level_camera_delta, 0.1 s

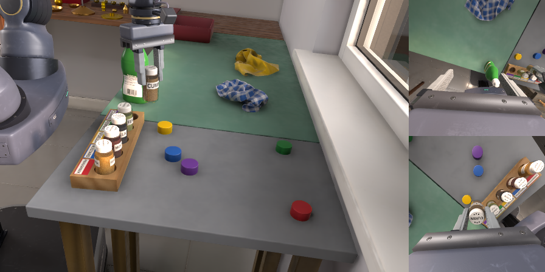R -99 303 745, 7 99 -8, -73 0 -68, 37. L -100 148 1035, 0 100 0, 13 0 -99, 110. Base. Camera 1259, 4 52 86, 100 -8 0

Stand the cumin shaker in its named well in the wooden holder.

R462502525500501500497 L500500500500500500500 B500500500
